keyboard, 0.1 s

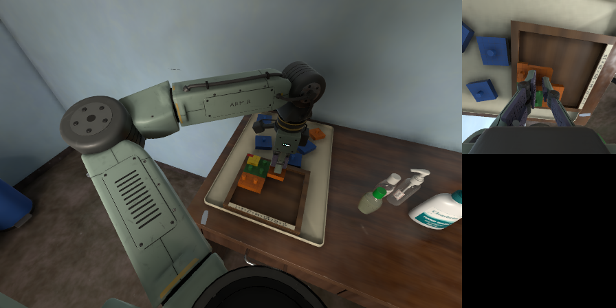R 137 434 365, 0 100 0, -26 0 -97, 11. Base. Camera 517, 0 73 69, 100 0 0

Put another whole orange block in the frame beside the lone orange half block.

> f3 x4
